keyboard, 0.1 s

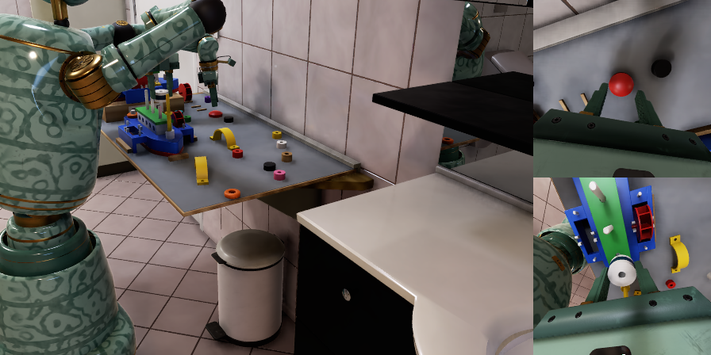R -313 388 1498, 1 100 0, 85 -1 53, 43. L -185 502 1834, 13 99 1, 5 0 -100, 49. Base. Camera 1331, 1 40 91, 100 -2 0

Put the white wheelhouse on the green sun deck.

R> x3
